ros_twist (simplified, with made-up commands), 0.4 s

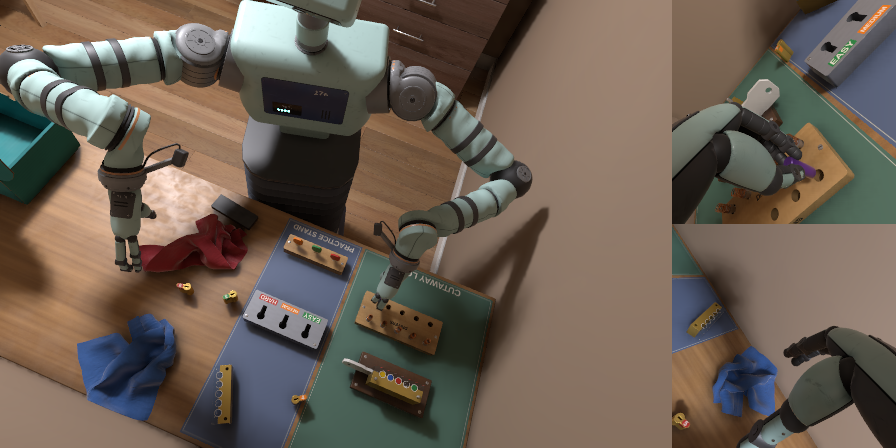R 501 -228 301, 0 0 -100, 100 0 0, 81, tips 13 -10 103, 18 89 104, 3 90 105. L 467 234 65, 0 0 -100, -96 26 0, 4, tips 13 -31 104, 20 -47 105, 5 -49 105. Base. Camera 768 46 975, -46 7 -89, -9 99 12

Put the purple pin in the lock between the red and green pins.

right_twist: {linear: {x: 0.000, y: 0.000, z: 0.000}, angular: {x: 0.00, y: 0.00, z: 0.00}}
right_gripper: {position: 0.081}
right_thumb: {thumb_x: 0.000, thumb_y: 0.000, thumb_z: 0.000}
right_index: {index_x: 0.000, index_y: 0.000, index_z: 0.000}
right_middle: {middle_x: 0.000, middle_y: 0.000, middle_z: 0.000}
left_twist: {linear: {x: 0.098, y: 0.034, z: 0.149}, angular: {x: 0.00, y: 0.00, z: 0.00}}
left_gripper: {position: 0.000}
left_thumb: {thumb_x: -0.002, thumb_y: -0.002, thumb_z: -0.002}
left_index: {index_x: -0.001, index_y: 0.002, index_z: -0.001}
left_middle: {middle_x: 0.000, middle_y: 0.000, middle_z: 0.000}
cmd_vel: {linear: {x: 0.000, y: 0.000}, angular: {z: 0.000}}
